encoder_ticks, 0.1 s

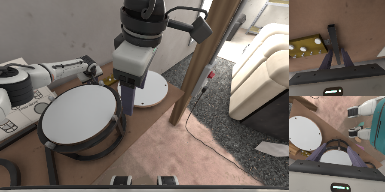R joints 122 16 -93 106 -62 79 16, 347 27 920, 5 14 -99, -95 30 -1, 90. L joints 81 22 -112 41 73 -55 -106, 707 361 631, 37 33 -87, -66 75 0, 37. Torso joints 195. Base. Head 0 50. Camera 147 0 1160, 64 0 -77, 0 -100 0
3432,2234,991,3258,1344,2950,2231,90,2971,2301,772,2514,2878,1422,846,37,195,0,0,2048,2048,2616

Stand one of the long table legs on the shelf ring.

3432,2234,991,3258,1344,2950,2231,90,2970,2301,772,2515,2877,1423,846,0,195,0,0,2048,2046,2616
